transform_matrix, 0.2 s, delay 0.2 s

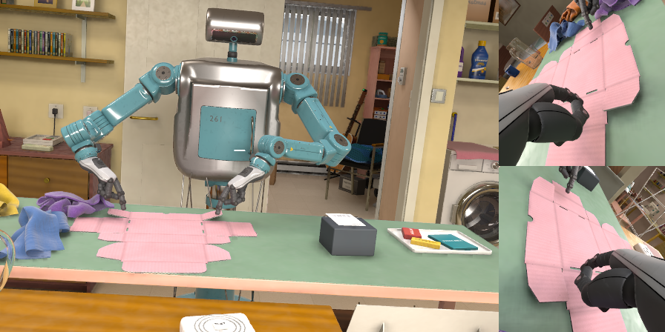R 506 -349 41, 0 1 -100, 56 83 0, 0, tips 32 78 94, 28 110 121, 6 40 64. L 488 42 42, -1 0 -100, -59 80 0, 0, tips 32 -78 94, 29 -110 122, 5 -40 64. Base. Camera 2008 -30 460, -98 6 -18, 5 100 8
right matrix: -0.831 0.556 -0.003 0.506 0.556 0.831 0.006 -0.349 0.006 0.003 -1.000 0.041; gripper: 0.000; thumb: 0.032 0.078 0.094; index: 0.028 0.110 0.121; middle: 0.006 0.040 0.064
left matrix: -0.804 -0.594 -0.006 0.488 -0.594 0.804 0.001 0.042 0.004 0.004 -1.000 0.042; gripper: 0.000; thumb: 0.032 -0.078 0.094; index: 0.029 -0.110 0.122; middle: 0.005 -0.040 0.064
base: 0.000 0.000 0.000

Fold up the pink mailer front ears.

right matrix: -0.831 0.556 0.000 0.567 0.556 0.831 0.001 -0.355 0.001 0.001 -1.000 0.017; index: 0.028 0.110 0.122
left matrix: -0.804 -0.595 -0.003 0.548 -0.595 0.804 0.000 0.054 0.003 0.002 -1.000 0.017; index: 0.028 -0.110 0.122
